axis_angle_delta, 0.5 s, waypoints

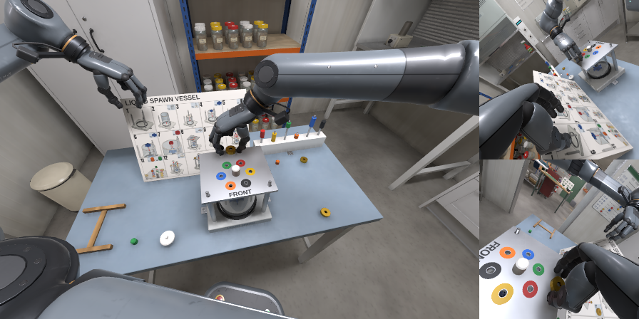R 464 103 201, -2 5 -100, -23 97 5, 35, tips 17 21 123, 26 72 125, 6 72 125, -13 41 67. L 522 421 281, 0 0 -100, -34 94 0, 40, tips 16 -18 123, 26 -75 125, 6 -75 125, -13 -40 67. Base. Head 10 48. Camera 127 14 541, 66 12 -74, 18 -98 0

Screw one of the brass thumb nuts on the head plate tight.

right position: 0.2 0.0 0.0; rotation: 0.02 0.00 1.00 60.9; gripper: 3.5; thumb: 0.0 0.0 0.0; index: 0.0 0.1 0.0; middle: 0.0 0.0 0.0; ring: 0.0 0.0 -0.1
left position: 0.1 0.0 0.0; rotation: -0.41 0.89 -0.21 0.1; gripper: 4.0; thumb: 0.0 0.1 0.0; index: 0.0 0.0 0.0; middle: 0.0 0.0 0.0; ring: 0.0 0.0 0.0
base: 0.0 0.0 0.0
